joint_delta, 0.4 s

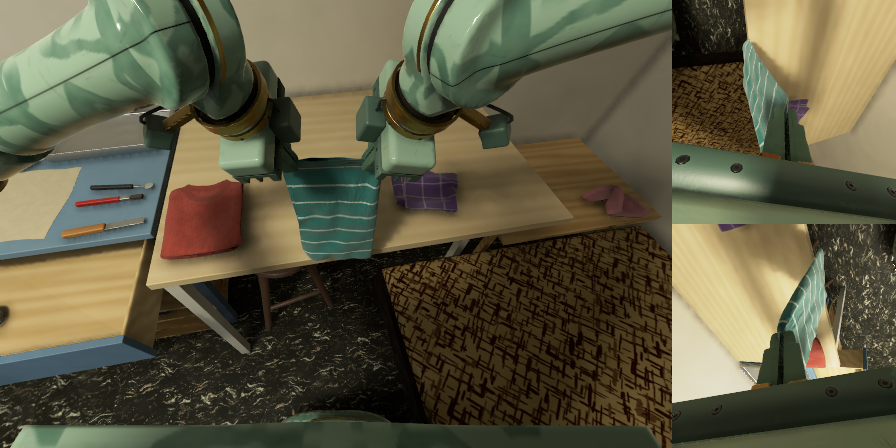R joints 131 28 -113 124 104 -68 24, 441 -50 1098, 41 22 -89, -91 0 -42, 2. L joints 87 31 -66 126 111 -122 37, 438 63 1099, 41 -21 -89, 91 0 42, 2. Torso joints 340. Base. Head 0 54. Camera 139 -2 1366, 59 0 -81, 0 -100 0

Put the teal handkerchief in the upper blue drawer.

R501498499500500499502498 L500502500501499499501498 B497533505
